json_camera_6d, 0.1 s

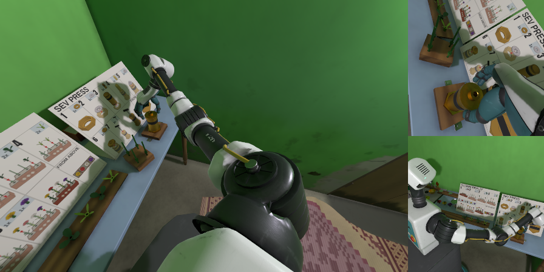R -266 -111 731, -7 66 75, -84 37 -40, 63, tips 15 7 125, 24 86 126, 7 85 125, -10 40 66, -22 39 60. Base. Head -56 47. Camera 624, 7 -65 -75
{"arm": {"position": [-0.266, -0.111, 0.731], "rotation": [0.542, 0.653, -0.528, -0.838, 0.371, -0.401], "gripper": 0.063, "thumb": [0.015, 0.007, 0.125], "index": [0.024, 0.086, 0.126], "middle": [0.007, 0.085, 0.125], "ring": [-0.010, 0.040, 0.066], "little": [-0.022, 0.039, 0.060]}, "base": [0.000, 0.000, 0.000], "head": [-0.979, 0.821]}

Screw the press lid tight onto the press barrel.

{"arm": {"position": [-0.265, -0.111, 0.731], "rotation": [0.547, 0.651, -0.526, -0.835, 0.378, -0.400], "gripper": 0.063, "thumb": [0.015, 0.008, 0.125], "index": [0.024, 0.086, 0.126], "middle": [0.007, 0.085, 0.125], "ring": [-0.010, 0.040, 0.066], "little": [-0.021, 0.039, 0.059]}, "base": [0.000, 0.000, 0.000], "head": [-0.979, 0.821]}
